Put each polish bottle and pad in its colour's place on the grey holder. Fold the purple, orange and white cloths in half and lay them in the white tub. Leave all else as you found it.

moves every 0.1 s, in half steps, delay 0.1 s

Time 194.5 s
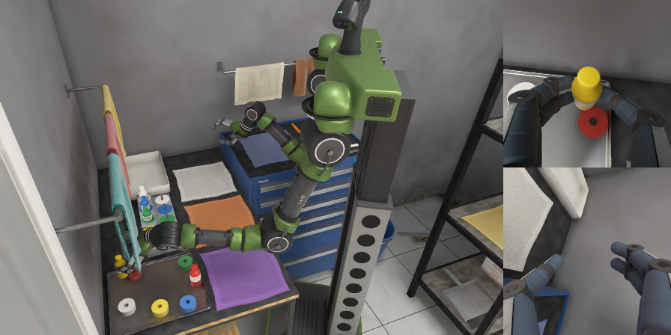C536 R461722623414537534465407514060t500461646i512538647m488538647e570730576 L391755458429564472464500593029t500523645i512477646m488477646e522725464

L575480578500530500500
L566482586500532500500
L554482594500534500500
L539484599500534500500
L524486605500534500500
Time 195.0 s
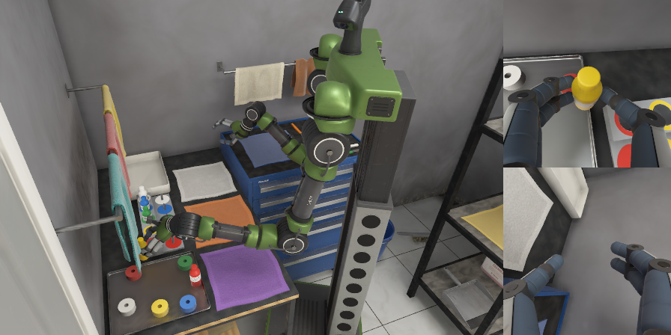C536 R461722623414537534465407514060t500461646i512538647m488538647e570730576 L405751476424564488485501599029t500523645i512477646m488477646e535728466

L506492605500532500500
L489496602502530499500
L479498596502526499500
L475496589502524499500
L479498578500520500500
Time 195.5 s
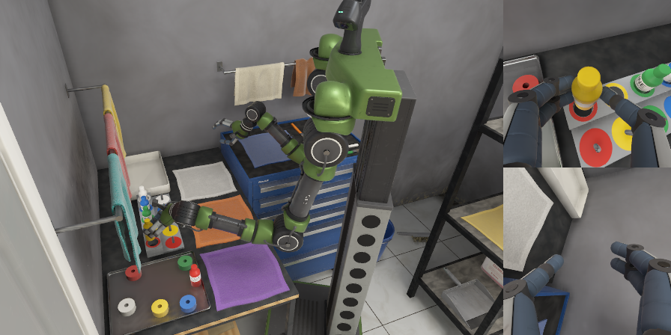C536 R461722623414537534465407514060t500461646i512538647m488538647e570730576 L405750498424565505507500600029t500523645i512477646m488477646e532728469

L482500567500514500500
L487506554500510500500
L491514540
L495518525
L497520513
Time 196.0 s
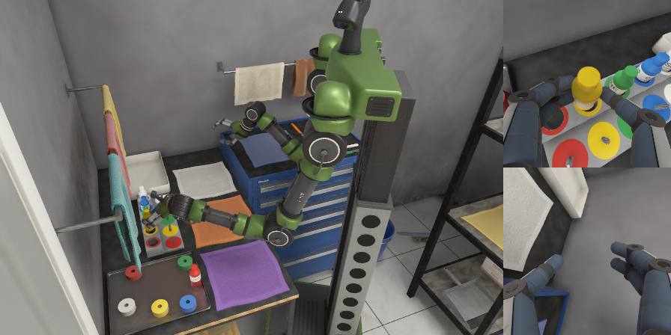C536 R461722623414537534465407514060t500461646i512538647m488538647e570730576 L401751510425565511515501599029t500523645i512477646m488477646e525726472

L500512504
L502506499
hold
hold
hold
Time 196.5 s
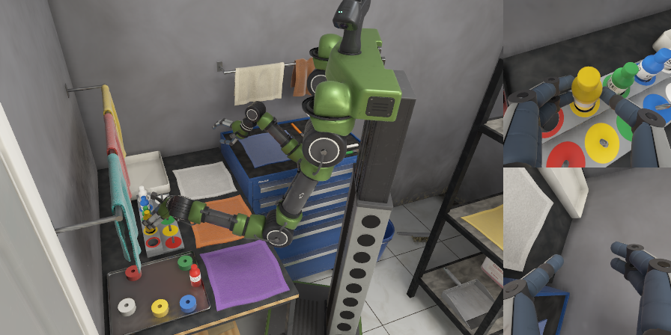C536 R461722623414537534465407514060t500461646i512538647m488538647e570730576 L400754511425565512516500599029t500523645i512477646m488477646e525726472

L502502499
L502506499503500501500
L502512499
L504518498
L504524498
L504526498
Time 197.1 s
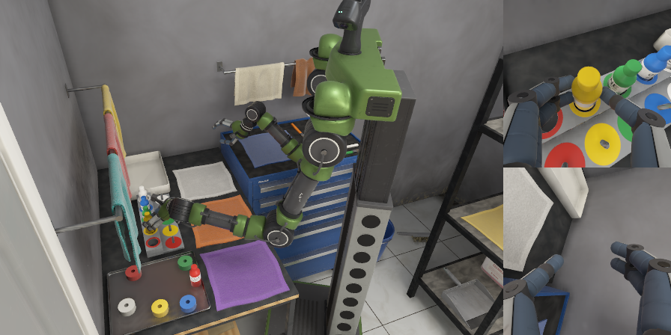C536 R461722623414537534465407514060t500461646i512538647m488538647e570730576 L400756511425565512516499599029t500523645i512477646m488477646e525726472

L502524499
L502522499
L503518501
L503514501
hold
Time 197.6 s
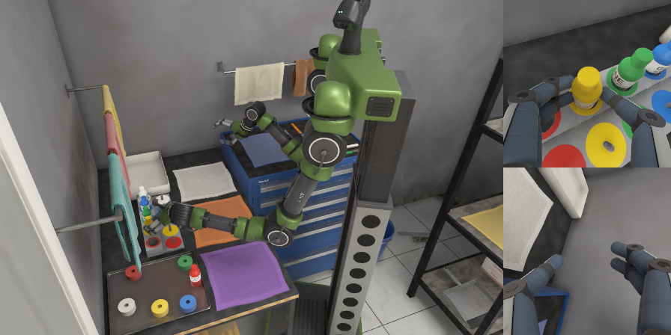C536 R461722623414537534465407514060t500461646i512538647m488538647e570730576 L400761511425565512516499599029t500523645i512477646m488477646e525726472

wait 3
L502498499t500495499i500506499m500504499
Lt500501500i500501500m500501500
Lt500501500i500498500m500498500
Lt500502500i500497500m500497500
Lt500503500i500496500m500496500
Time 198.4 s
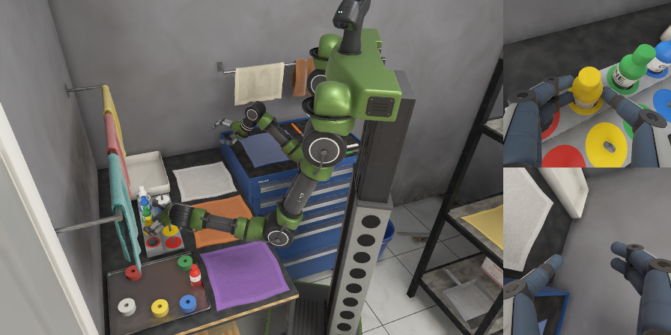C536 R461722623414537534465407514060t500461646i512538647m488538647e570730576 L401762511425565512516499599032t500525645i512475647m488476646e525726472

Lt500506500i500494500m500494500
hold
Lt500504500
hold
hold
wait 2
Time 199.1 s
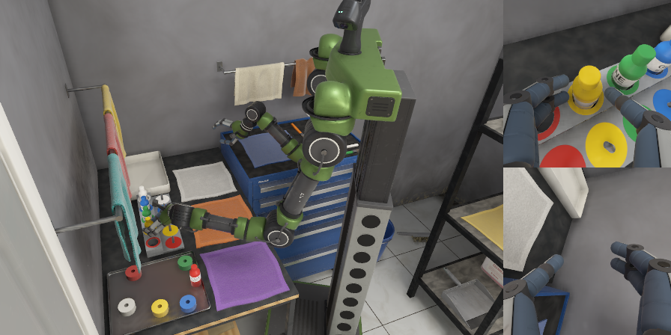C536 R461722623414537534465407514060t500461646i512538647m488538647e570730576 L401762511425564512516499599045t500531645i512469647m488469646e525726472

L508494498t500501501m500499501
L516488496t500502501i500498500m500498501
L529476495t500502500
L538468495t500503500i500497500m500497500
L550456493
L561452487500498500500t500503500i500498500
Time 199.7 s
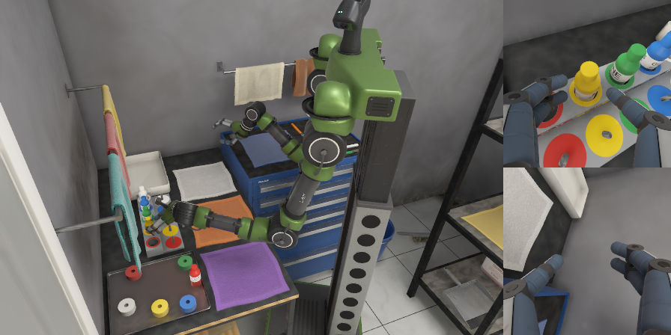C536 R461722623414537534465407514060t500461646i512538647m488538647e570730576 L405759511425565512516499599050t500534646i512467647m488467647e529727471

L569452472499496498500
L574458456498494496500t500501500m500499500
L574468438499492494500i500499500
L573476427500490491500
L571482419499488489500
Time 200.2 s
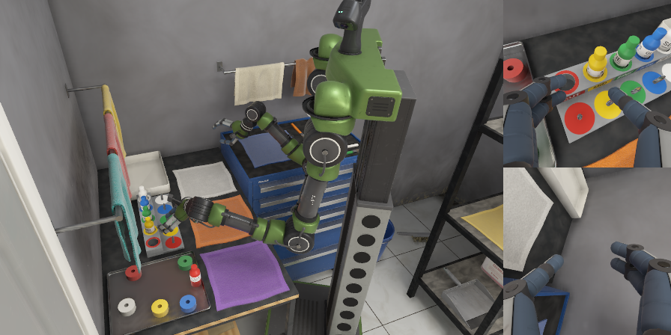C536 R461722623414537534465407514060t500461646i512538647m488538647e570730576 L419750503426566509512499599054t500536646i512466647m488465647e541729469

L570482418499488489500
L570484418497488490500
L571484419497488490500
L570486418497486490500
L570490416498486492500
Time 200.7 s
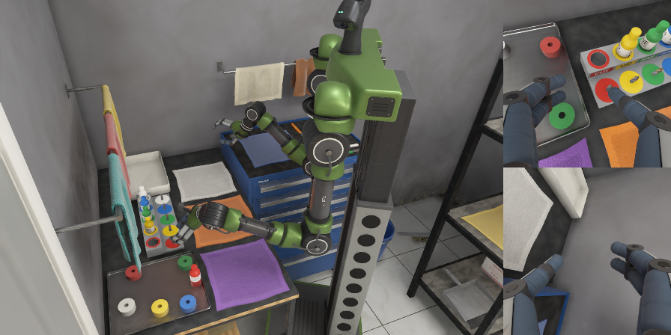C536 R461722623414537534465407514060t500461646i512538647m488538647e570730576 L434747485430572503504500600054t500536646i512465647m488465647e555730467

L569494414499486494500
L568496412499486494500
L566496413499486494500
L564500414499484494500
L557512422500486496500
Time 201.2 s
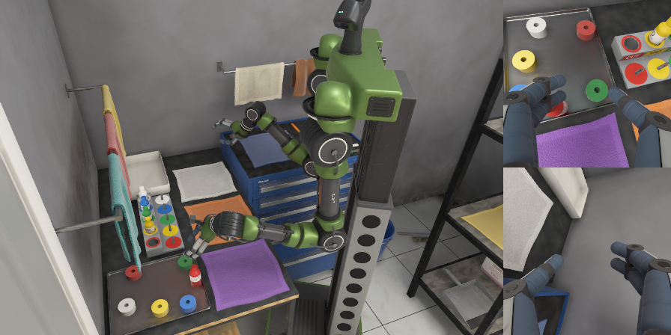C536 R461722623414537534465407514060t500461646i512538647m488538647e570730576 L448745467434575496494500600054t500536646i512465647m488465647e566729470

L547524434500488496500
L529542456
L512550476
L503550492
L500538496
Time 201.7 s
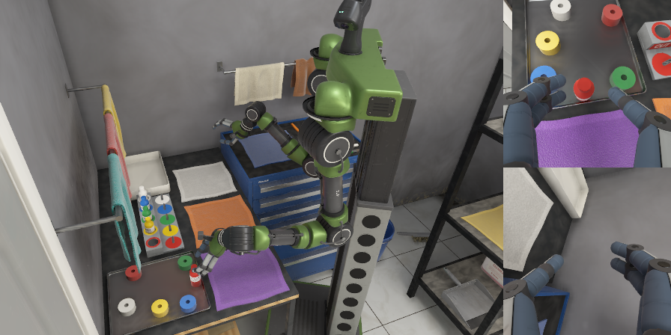C536 R461722623414537534465407514060t500461646i512538647m488538647e570730576 L455753456436577492488500599054t500536646i512465647m488465647e571727475

L501524497
hold
hold
hold
L500508500t500499500m500501500
L496518497i500501500
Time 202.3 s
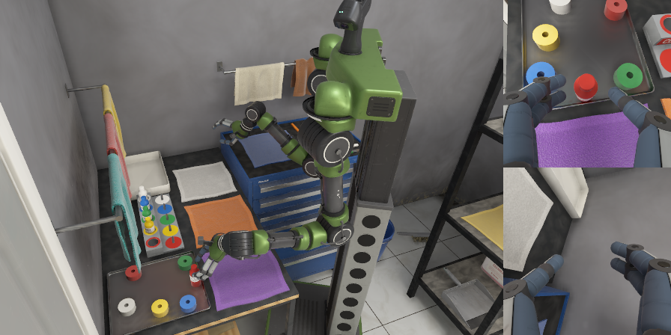C536 R461722623414537534465407514060t500461646i512538647m488538647e570730576 L455757456436577492488500599054t500536646i512465647m488465647e572727475

L492528497t500496499i500503499m500504499
L491532496t500499500i500501500m500501500
L492530497t500496500i500503500m500503500
L495524498t500501500i500500501m500499500
L497514499
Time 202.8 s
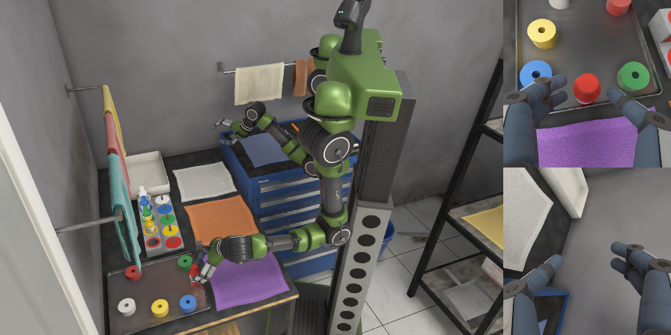C536 R461722623414538534465407514060t500461646i512538647m488538647e570730576 L453762455436577492488500599050t500534645i512467646m488467647e571728475

Lt500501500m500499500
hold
hold
Lt500492500i500509499m500508500
Lt500488500i500512499m500512500
Lt500498500i500501500m500501500
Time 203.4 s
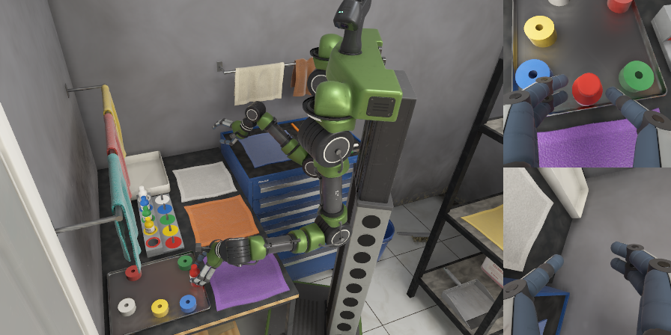C536 R461722623414537534465407514060t500461646i512538647m488538647e570730576 L453764455436577492488500599044t500531645i512470647m488470647e570728475

Lt500496499i500504499m500504499
Lt500491497i500507498m500507498
Lt500485496i500513497m500512497
Lm500510498
hold
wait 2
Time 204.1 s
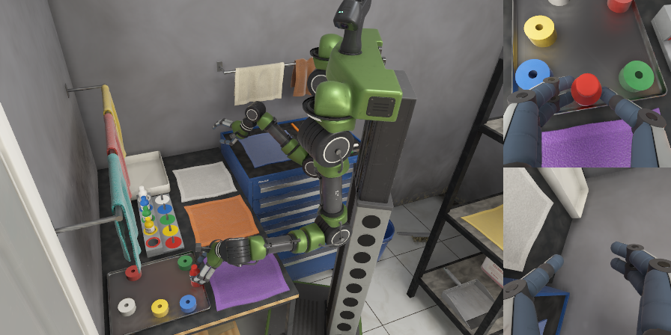C536 R461722623414537534465407514060t500461646i512538647m488538647e570730576 L453764455436577492488500599029t500523644i512477646m488477646e570728475

L503490501
L503478501
L502460499
L498446501
L485438510502502499500
L467440523500506500500
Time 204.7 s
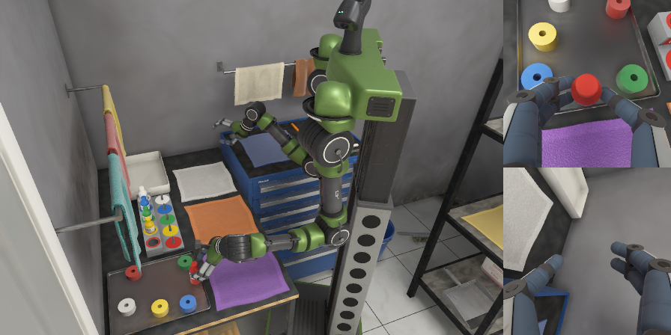C536 R461722623414537534465407514060t500461646i512538647m488538647e570730576 L453759455436577492488500599029t500523644i512477646m488477646e570728474

L442454540500510500500
L424472554500512500500
L411482563501514502500
L408486566501516502500
L407488569501516502500
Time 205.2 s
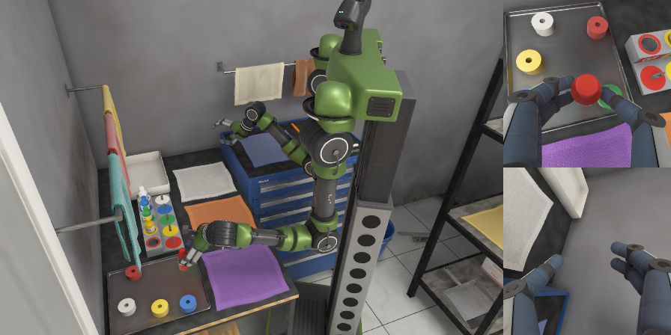C536 R461722623414537534465407514060t500461646i512538647m488538647e570730576 L441751464436577496494500600029t500523644i512477646m488477646e558730469

L410490570500516500500
L413492571502516499500
L415494572503518501500
L421496569501518502500
L428498565501516502500
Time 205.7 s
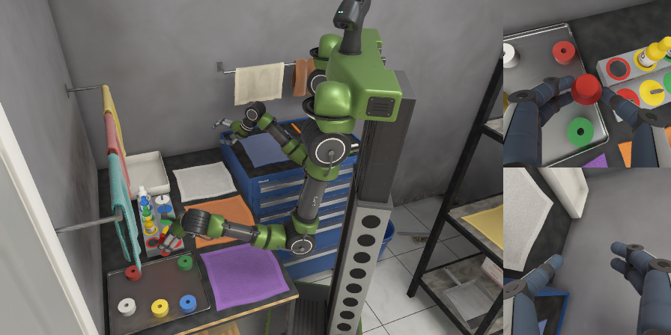C536 R461722623414538534465407514060t500461646i512538647m488538647e570730576 L421749479436577504505500600029t500523644i512477646m488477646e539729466

L440498559500514500500
L452500556500510500500
L466506548500508500500
L480514539
L490518525
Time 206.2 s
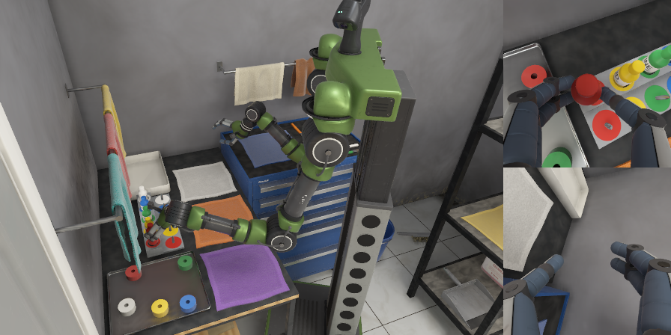C536 R461722623414538534465407514060t500461646i512538647m488538647e570730576 L408750492437577509515500599029t500523644i512477646m488477646e525726467

L496518515
L501512506
L501506502501500502500
hold
hold
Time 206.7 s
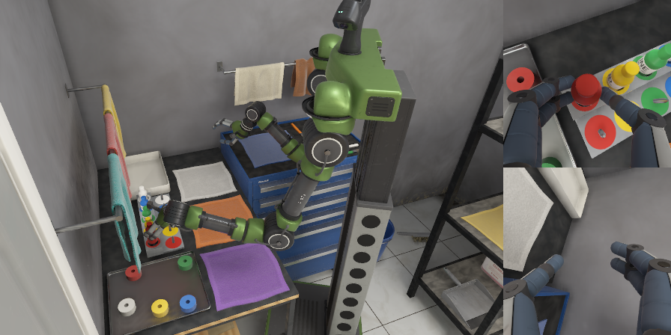C536 R461722623414537534465407514060t500461646i512538647m488538647e570730576 L406753495437577510516500599029t500523644i512477646m488477646e524726468

hold
L504502498
L501506497
L501514497
L502518499
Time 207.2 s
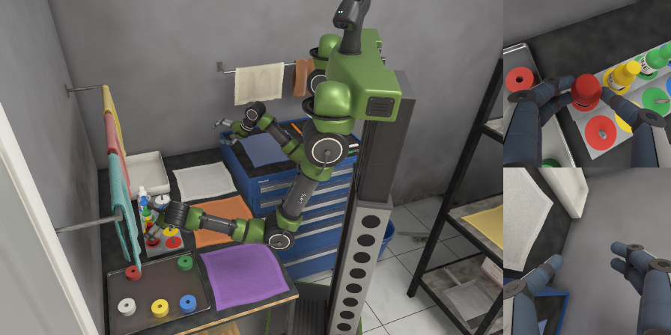C536 R461722623414537534465407514060t500461646i512538647m488538647e570730576 L406754495437577510516500599029t500523644i512477646m488477646e524726468

L502524499
L502526499498498501500
L502526499
L504524500
L503518501500500500500
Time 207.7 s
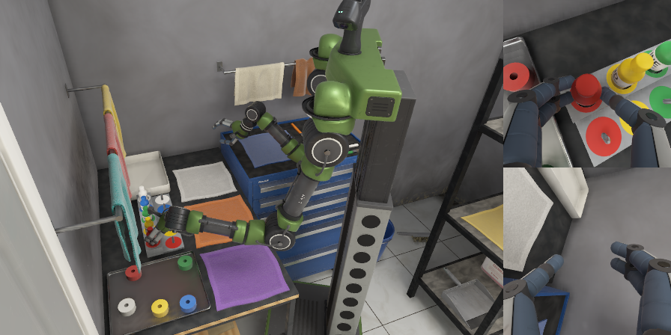C536 R461722623414537534465407514060t500461646i512538647m488538647e570730576 L406759495436577509515500599029t500523644i512477646m488477646e525726468

L503514501
L502508499
hold
hold
hold
Lt500493498i500507498m500507498
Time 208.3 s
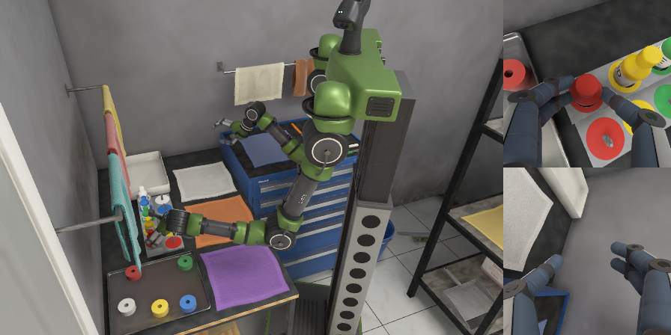C536 R461722623414537534465407514060t500461646i512538647m488538647e570730576 L406762495437577510515500599029t500523644i512477646m488477646e525726468

Lt500498499i500503499m500502499
Lt500501500i500499500m500499500
Lt500502500i500498500m500498500
Lt500503500i500496500m500496500
Lt500504500i500496500m500495500
Lt500505500i500495500m500495500
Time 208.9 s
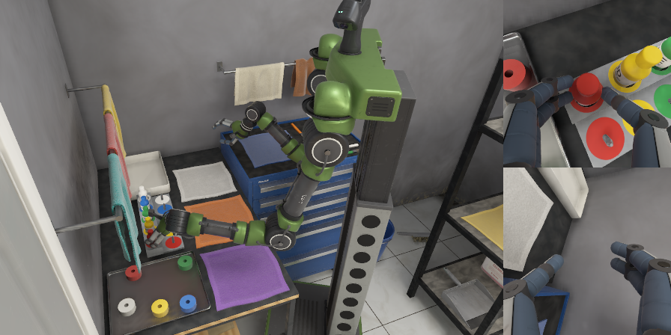C536 R461722623414537534465407514060t500461646i512538647m488538647e570730576 L406762495436577510515500599035t500526644i512474646m488474646e525726468

Lt500505501
Lm500498501
hold
Li500499500m500499500
Lt500501500
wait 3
L509492500t500501500i500499500m500499500
L515484499t500503500i500497500m500497500
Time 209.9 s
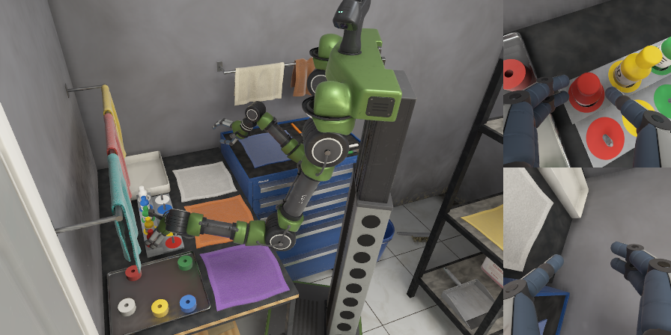C536 R461722623414537534465407514060t500461646i512538647m488538647e570730576 L406762495437577510515500599046t500532645i512469646m488469646e525726468

L527470495
L535460494t500504500i500495500m500495500
L544448485500496500500t500503500
L551448477501490497500t500504500i500496500m500496500
L543460461501478497500
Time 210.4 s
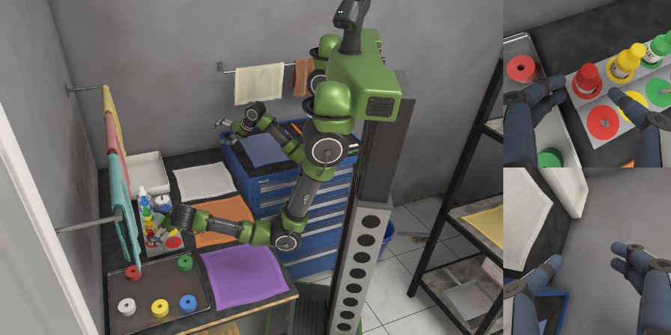C536 R461722623414537534465407514060t500461646i512538647m488538647e570730576 L412755493436577509514500599055t500536645i512465646m488465646e530727468

L535480449502466495500t500503500i500497500m500497500
L523496439502458495500
L519502436501456493500t500502500i500497500m500497500
L517506436499456494500
L514506435499456494500t500502500
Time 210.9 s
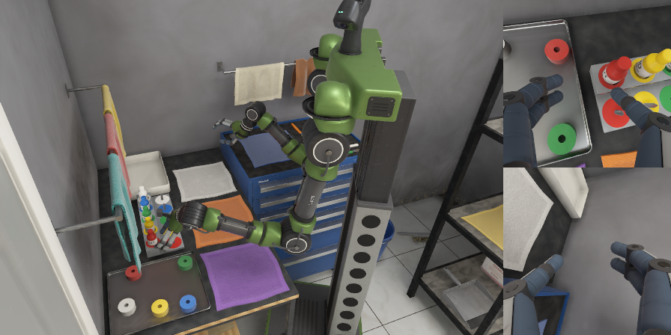C536 R461722623414537534465407514060t500461646i512538647m488538647e570730576 L419752482439579494489499599061t500540645i512461646m488461646e538729467

L507510434501456493500
L499514431504458494500
L486520428507458492500
L478524426507458492500
L474526426509458491500
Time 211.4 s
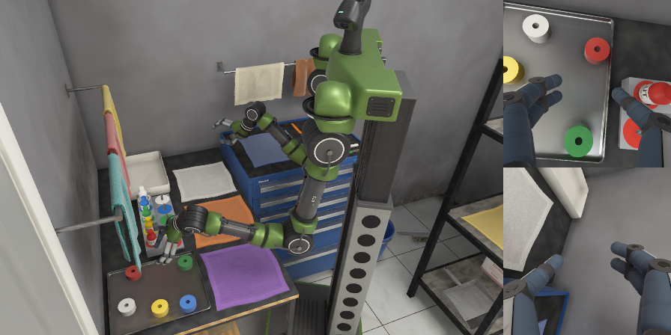C536 R461722623414537534465407514060t500461646i512538647m488538647e570730576 L419755467448583478459498591064t500541645i512460646m488460646e539729467

L471528425509458491500
L471528425509458491500
L470528423509458491500
L468530424509462491500
L462532425507466492500
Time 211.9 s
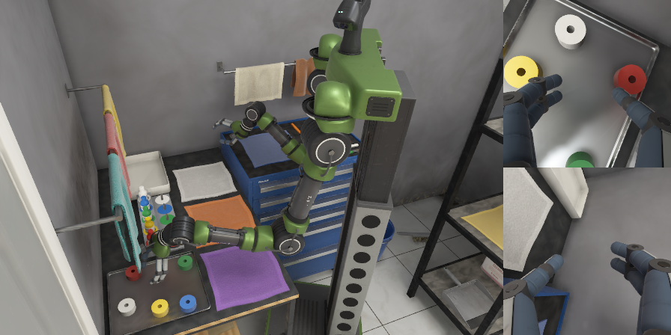C536 R461722623414537534465407514060t500461646i512538647m488538647e570730576 L412761451463588471433496574064t500541645i512460646m488460646e531727465

L460532430506476495500
L463530440504484496500
L470522454504490498500
L478516466502492499500
L487508482
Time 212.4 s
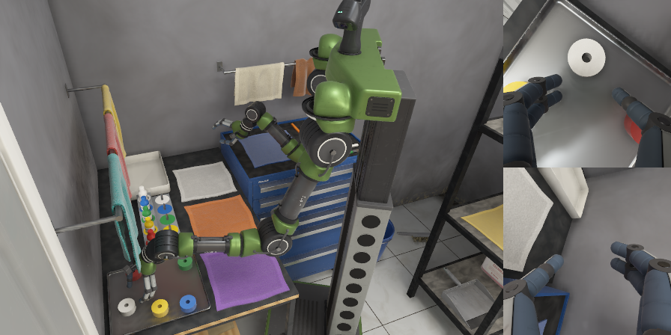C536 R461722623414538534465407514060t500461646i512538647m488538647e570730576 L405768438471591469422496563064t500541645i512460646m488460646e520724461

hold
hold
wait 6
L497502495
L492508488
L487512478
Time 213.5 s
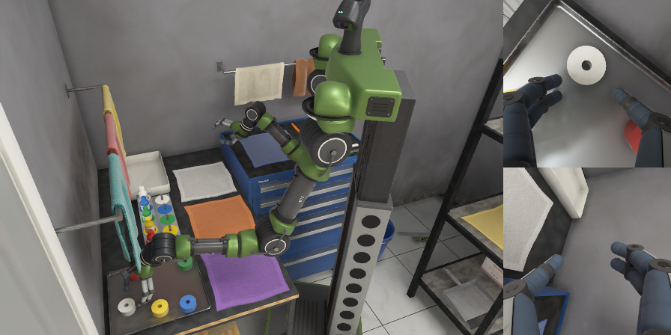C536 R461722623414537534465407514060t500461646i512538647m488538647e570730576 L403769436471591469421496562064t500541645i512460646m488460646e518723460

L485516474
L484514472
L484510477
L488506481
L491502487
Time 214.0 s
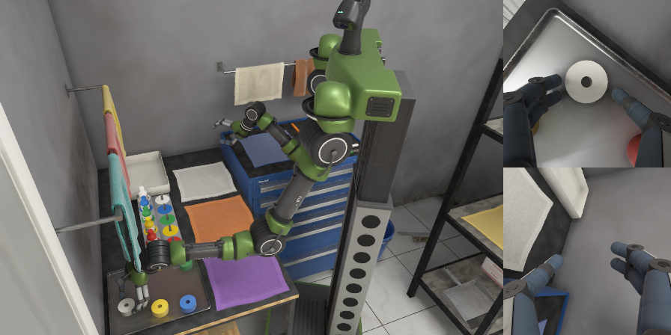C536 R461722623414537534465407514060t500461646i512538647m488538647e570730576 L400772431471591469421496562064t500541645i512460646m488460646e514721458

L496500491
hold
hold
hold
Lt500492500i500505500m500505500
Lt500490500
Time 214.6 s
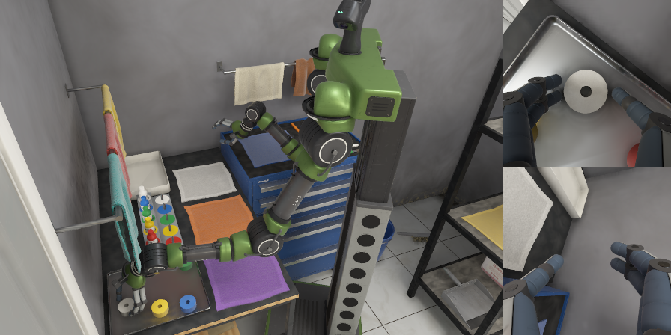C536 R461722623414537534465407514060t500461646i512538647m488538647e570730576 L398773429471591469421496562064t500541645i512461646m488460646e512720457

Lt500495500
Lt500495500i500505500m500505500
Li500505500m500505500
hold
Li500501500m500501500
Lt500494499i500503500m500503500
Lt500489497i500506499m500506499
Lt500489497i500507499m500507499
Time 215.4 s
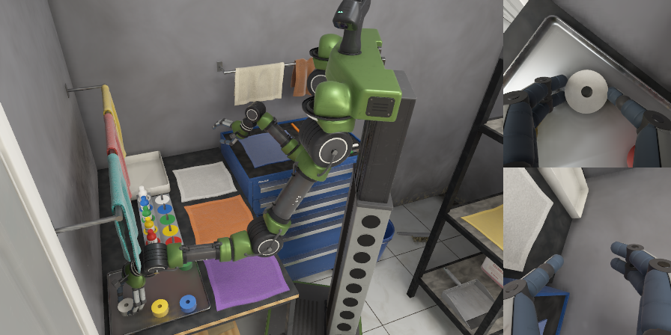C536 R461722623414537534465407514060t500461646i512538647m488538647e570730576 L398773429471591469421496562048t500532645i512467646m488467646e512720457

Lt500489498i500509499m500509499
Lm500510498
Li500510498
Lt500492498i500509498
Lt500494499i500507499m500506499
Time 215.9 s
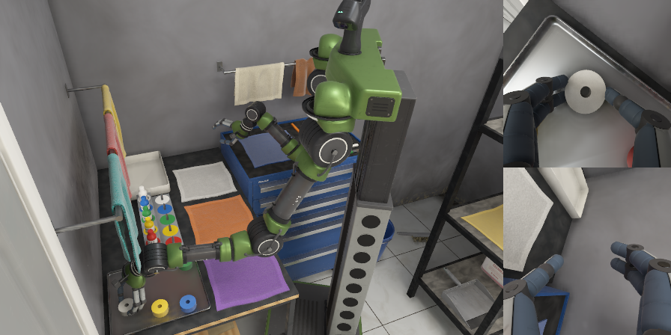C536 R461722623414537534465407514060t500461646i512538647m488538647e570730576 L398773429471591469421496562043t500529645i512469646m488468646e512720457

Lt500495499i500504500m500504500
L503498501t500498500i500502500m500502500
L508494507t500499500i500501500m500501500
L513488513501502502500t500500501i500500499
L524482526501504502500i500499500m500500501
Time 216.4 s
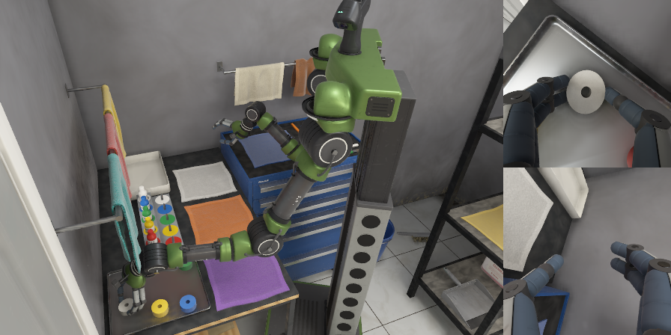C536 R461722623414537534465407514060t500461646i512538647m488538647e570730576 L398773429471591469421496562042t500529645i512470646m488469646e512720457

L531476536500508500500t500501500
L543472550500514500500t500499499i500501500m500501500
L551468562500520500500i500501500
L559468573500528500500t500498500
L562468579500534500500
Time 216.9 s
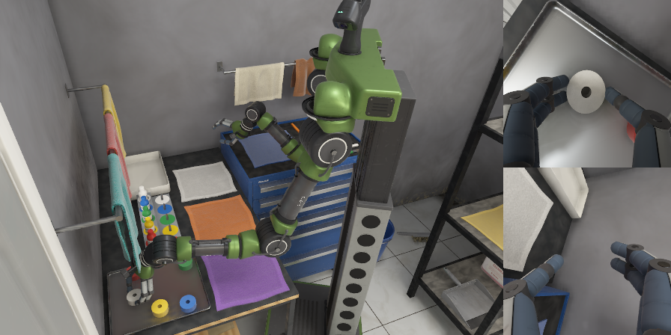C536 R461722623414537534465407514060t500461646i512538647m488538647e570730576 L405768437469591471426496567043t500529645i512469646m488469647e520724460

L563472576500538500500t500497500i500502500m500502500
L562474574502542499500t500498500
L560478570502544499500
L559478569502544499500t500499500i500501500m500501500
L559480569500544500500
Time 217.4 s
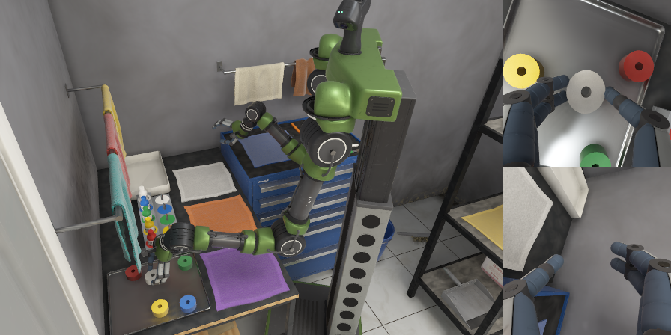C536 R461722623414537534465407514060t500461646i512538647m488538647e570730576 L418762453462590481447496585043t500529646i512470646m488469647e532728464

L556480571500544500500
L547482579500544500500
L535486588500544500500
L524490597502544499500
L516494604502544499500t500499500
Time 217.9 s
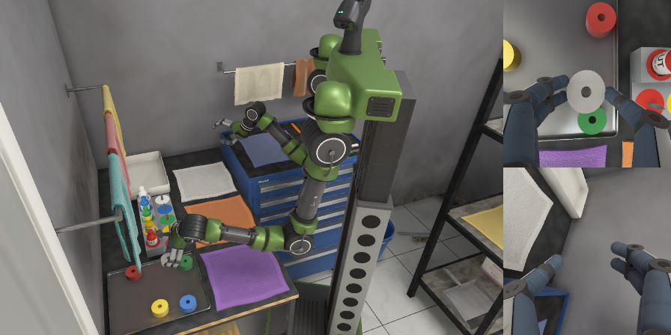C536 R461722623414537534465407514060t500461646i512538647m488538647e570730576 L428758470457590493476496597043t500529646i512470646m488469647e539729466

L511494611502544499500
L509494612500544500500
L503494613500540500500
L498494611500536500500
L483494609502526499500
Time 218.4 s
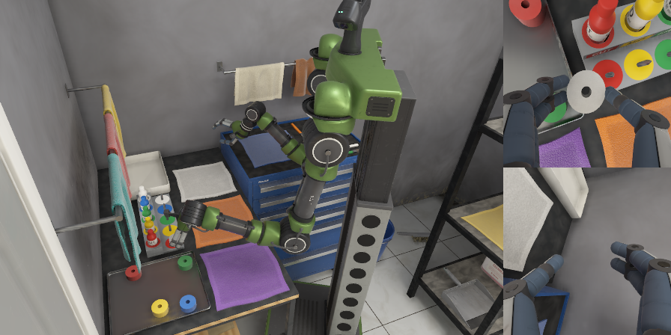C536 R461722623414537534465407514060t500461646i512538647m488538647e570730576 L430758493458590507508496600043t500530646i512470646m488469647e536729468

L472496608502518499500
L460498607502510499500
L457498607500506500500
L455498606501506502500
L456496605501506502500
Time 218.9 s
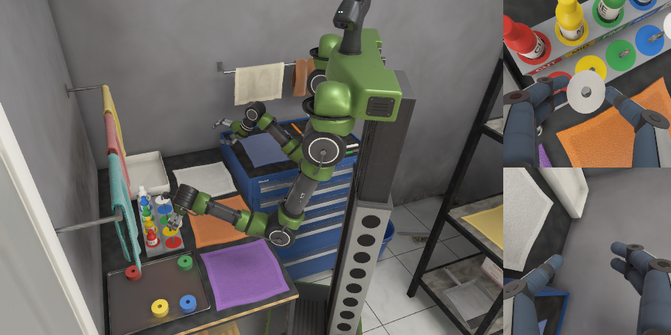C536 R461722623414538534465407514060t500461646i512538647m488538647e570730576 L424757516460591512521496598043t500530646i512470646m488469647e525726473

L456496605503506501500
L457496607501506502500
L457498607501506502500
L458498604501508502500
L460496598
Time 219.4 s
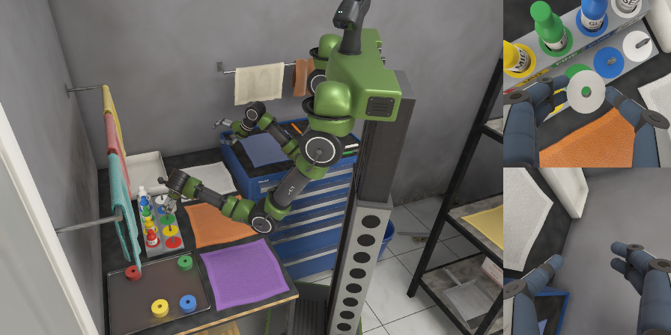C536 R461722623414538534465407514060t500461646i512538647m488538647e570730576 L415757539460590514525496597043t500530646i512470646m488469647e512720482

L462496593502506499500
L464496585
L466498575500504500500
L466498562501504502500
L465498551
